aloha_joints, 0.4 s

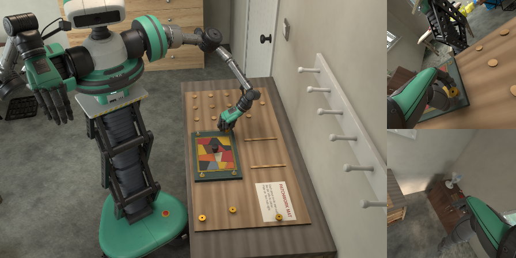R joints 120 43 -66 65 -103 106 -161, 508 -306 691, 0 0 -100, 100 0 0, 96, tips 15 -12 123, 21 106 124, 4 106 125, -13 107 122, -28 104 102. L joints 1 74 -28 81 112 -82 -125, 267 436 62, -2 -3 -100, 37 93 -4, 22, tips 15 -28 125, 24 -65 126, 6 -65 125, -10 -40 66, -21 -39 60. Torso joints 441. Base. Camera 1401 -438 1319, -64 39 -66, 54 84 -4
[0.021, 1.293, -0.490, 1.415, 1.963, -1.430, -2.182, 0.23, 0.015, -0.028, 0.125, 0.024, -0.065, 0.126, 0.006, -0.065, 0.125, -0.010, -0.040, 0.066, -0.021, -0.039, 0.060, 2.102, 0.744, -1.148, 1.135, -1.802, 1.845, -2.802, 1.00, 0.015, -0.012, 0.123, 0.021, 0.106, 0.124, 0.004, 0.106, 0.125, -0.013, 0.107, 0.122, -0.028, 0.104, 0.102, 0.441, 0.000, 0.000, 0.000]

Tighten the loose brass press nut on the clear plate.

[0.315, 1.130, -0.687, 1.443, 1.462, -1.836, -2.710, 0.05, 0.015, -0.039, 0.121, 0.023, -0.058, 0.124, 0.006, -0.060, 0.123, -0.010, -0.040, 0.061, -0.020, -0.040, 0.055, 2.103, 0.745, -1.147, 1.138, -1.802, 1.846, -2.799, 1.00, 0.015, -0.012, 0.123, 0.021, 0.106, 0.124, 0.004, 0.106, 0.125, -0.013, 0.107, 0.122, -0.028, 0.104, 0.102, 0.441, 0.000, 0.000, 0.000]
